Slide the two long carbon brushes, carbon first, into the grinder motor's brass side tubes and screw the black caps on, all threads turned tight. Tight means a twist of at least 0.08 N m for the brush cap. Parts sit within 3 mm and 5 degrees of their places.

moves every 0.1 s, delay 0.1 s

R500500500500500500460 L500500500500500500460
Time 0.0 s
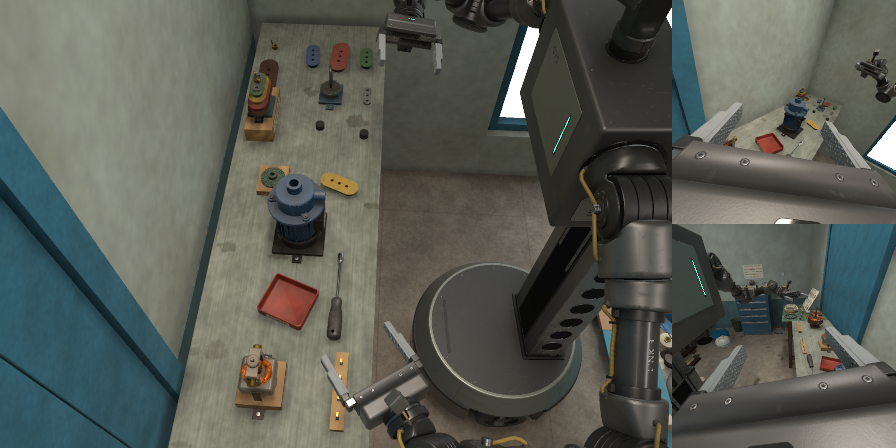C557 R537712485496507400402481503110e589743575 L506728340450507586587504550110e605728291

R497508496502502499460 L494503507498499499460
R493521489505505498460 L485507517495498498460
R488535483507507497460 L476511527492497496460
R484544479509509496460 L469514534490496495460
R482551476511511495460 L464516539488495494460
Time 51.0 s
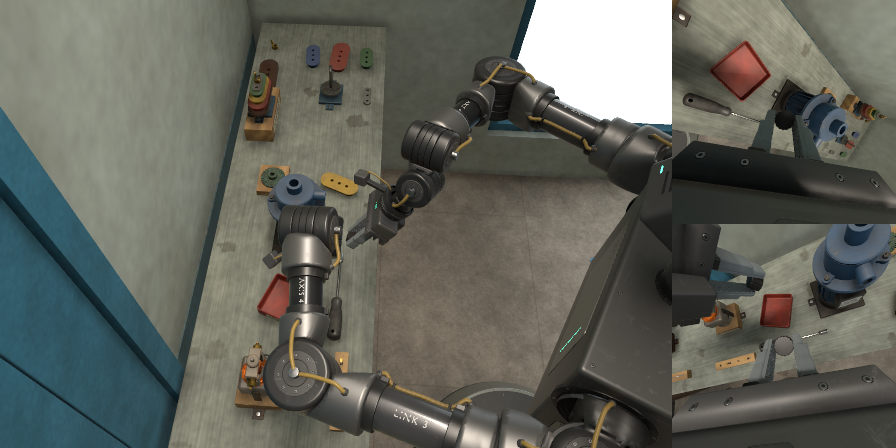C557 R500760406442581494509514599024e577706462 L473761401472587541475452584025e487706317

L501499499 B540504575
B538503570
B535503565
B532503560
L502499500 B528502552
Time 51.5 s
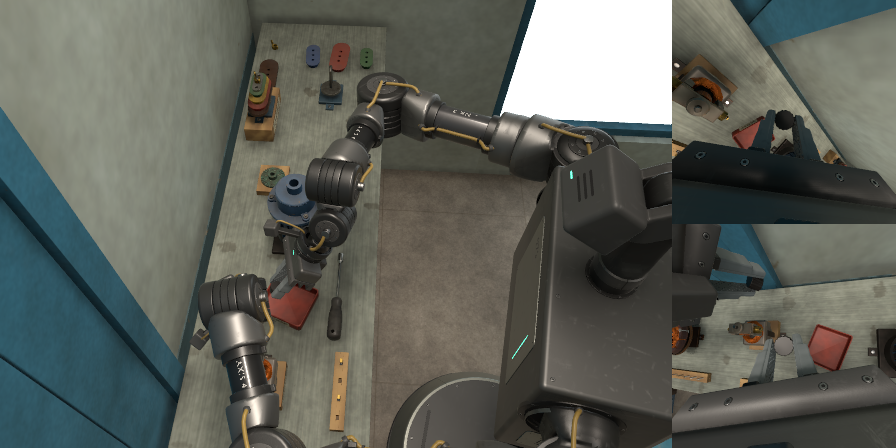C557 R464760377446581478481514597024e521706452 L439761364461587531452452574025e476706287

R501499500 B523502541
L502499502 B519502533
B514501525
B508501513
R502499502 L501499502
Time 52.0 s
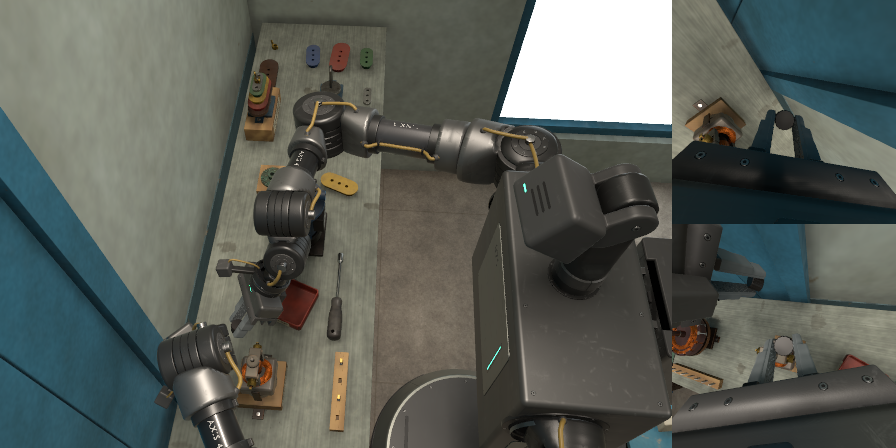C557 R449760358450581471467513594024e491706439 L426762343457587525442452566025e474706269

hold
hold
hold
L499500499500501500500
hold
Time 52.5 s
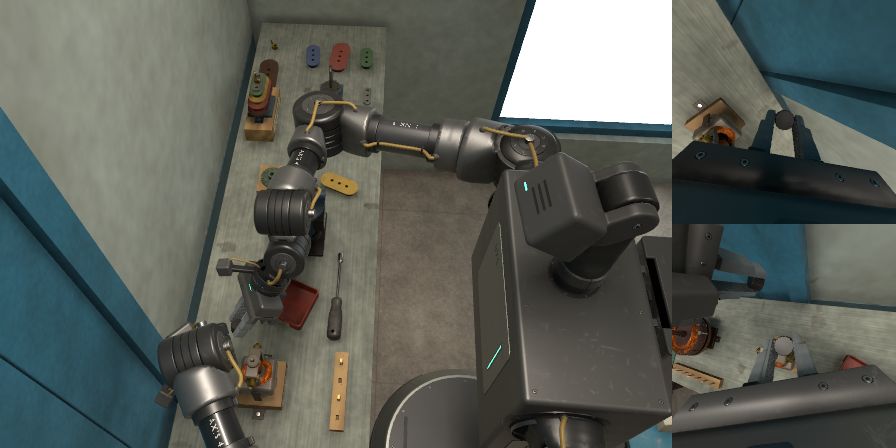C557 R449760359449581471467514593024e490706439 L426761343457587525442452566025e473706269

hold
hold
L501500500
hold
hold
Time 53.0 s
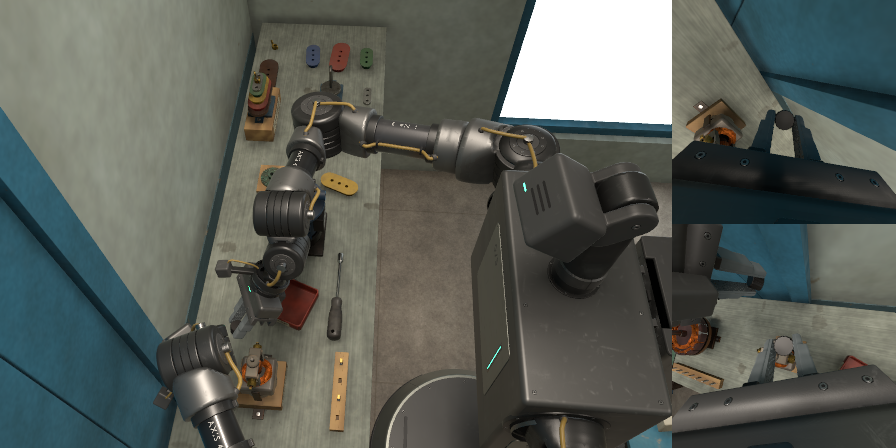C557 R449760358450581470467514593024e490706439 L426761343457587525442452566025e474706269

R501501503495501498500e505500513 L502502498504498496500e500497493 B500500500
R502503507489503496500 L506504496508496491500e501497485
R503504512484504494500 L508507493511494487500e502496479
R504505513482505492500 L510508493513493485500e503501478
R504506514480505492500 L511509491515492483500
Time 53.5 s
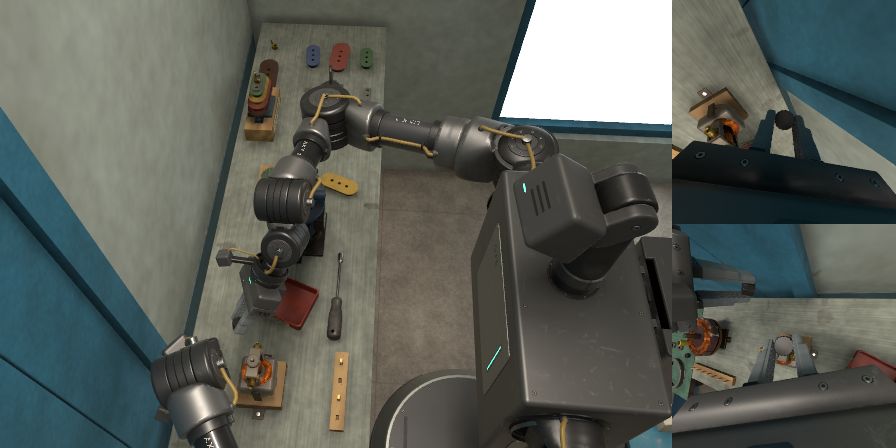C557 R450761361453579460472530591024e494709447 L428763341467588533433453557025e474705264

R505507514478506491500 L512509490516492482500
R505507515476506492500 L513509489516492480500
R507508515475506492500 L514509489517491480500
R508510515474506492500 L516509489517491479500
R509511513474506492500 L517509489517491479500
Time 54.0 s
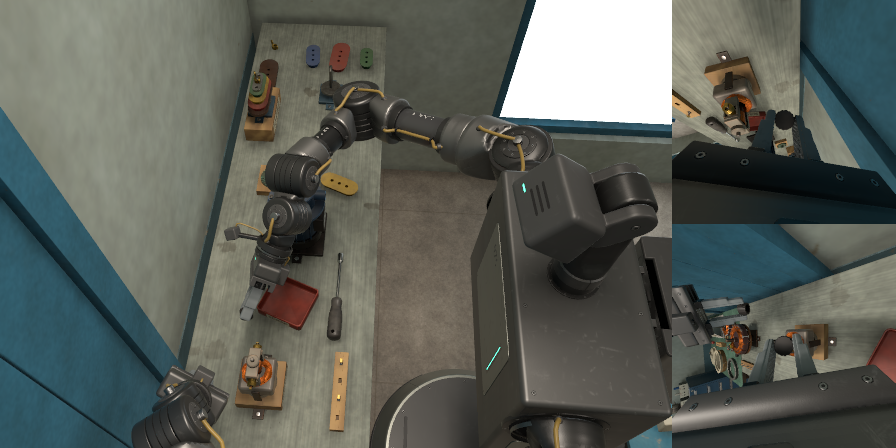C557 R453765369459565436488566574024e510723465 L434768336488584554412466534025e478713252

R510513510474506493500 L517508490517491479500
R511515507475506494500 L517509491517491479500
R512517503475506494500 L518508492516492479500
R513517500476506495500 L518507495515494480500
R513517496477506496500 L518506497514495482500
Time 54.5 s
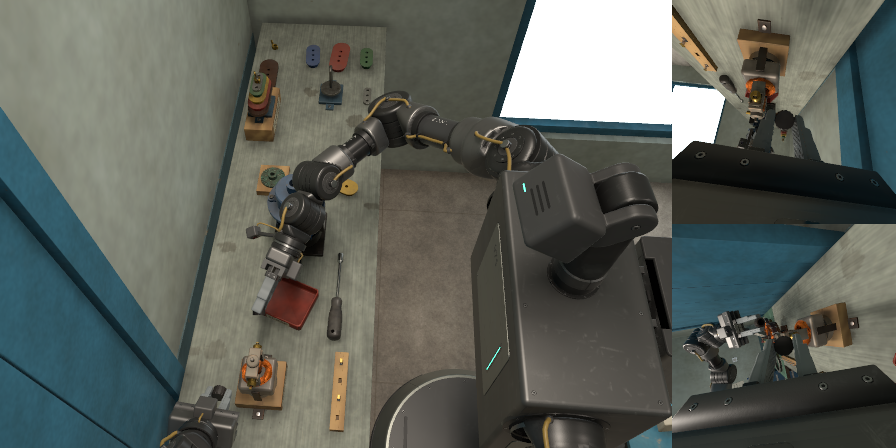C557 R458772373458537417504592539024e530739474 L443772331506566575401494513025e485726241

R513517494479505496500 L518506499512495484500
R512517491481505497500 L517506500511496486500
R511515491483504498500 L515505501510496487500
R509513492487504498500 L512504501508497490500
R506510494490503498500 L510503501506498492500
